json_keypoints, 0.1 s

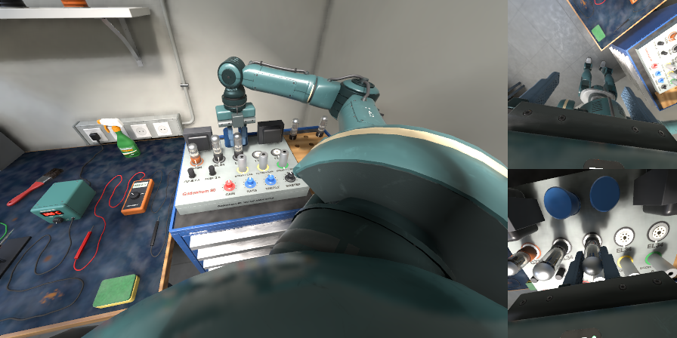R 433 -388 127, 0 0 -100, -58 -82 0, 29. L 359 143 490, 0 0 -100, 0 -100 0, 110. Base. Head -49 44. Camera 82 -62 461, 46 -54 -70, -76 -65 0
{"right": {"points": [432.1, -387.5, 247.1, 446.5, -367.7, 127.2, 418.5, -407.4, 127.1]}, "left": {"points": [359.1, 142.7, 610.3, 359.3, 77.6, 490.4, 359.1, 207.6, 490.3]}, "base": [0.0, 0.0, 0.000], "head": [-0.863, 0.775]}

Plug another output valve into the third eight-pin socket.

{"right": {"points": [432.4, -387.6, 237.1, 438.4, -379.3, 117.1, 426.7, -395.9, 117.1]}, "left": {"points": [359.6, 142.4, 610.3, 359.8, 77.3, 490.3, 359.5, 207.3, 490.2]}, "base": [-0.2, 0.0, 0.000], "head": [-0.860, 0.774]}
